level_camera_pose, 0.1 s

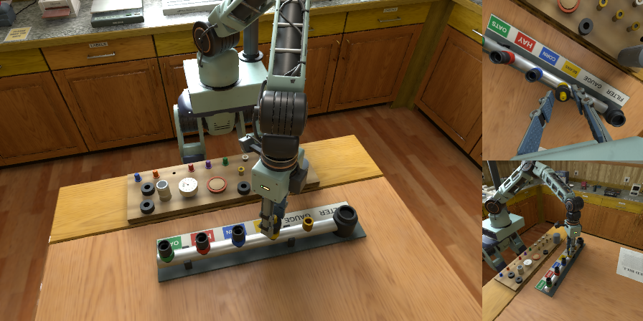R 59 586 404, 0 100 0, 53 0 85, 43. Base. Camera 694, -1 71 70, 100 2 0
R515647351500600500553500585043 B500500500

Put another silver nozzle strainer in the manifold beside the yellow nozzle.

hold
